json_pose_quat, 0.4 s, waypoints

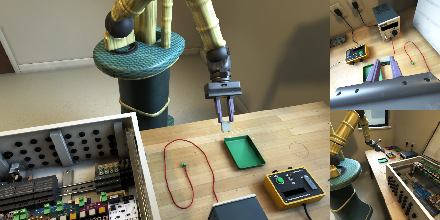R 206 543 201, 60 49 -64, 62 -79 -2, 28. Camera 797 639 746, -64 -36 -68, -51 86 3
{"arm": {"position": [0.206, 0.543, 0.201], "rotation": [0.148, -0.856, -0.291, -0.400], "gripper": 0.028}}

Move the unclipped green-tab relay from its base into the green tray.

{"arm": {"position": [0.142, 0.602, 0.097], "rotation": [0.211, -0.795, -0.406, -0.398], "gripper": 0.000}}
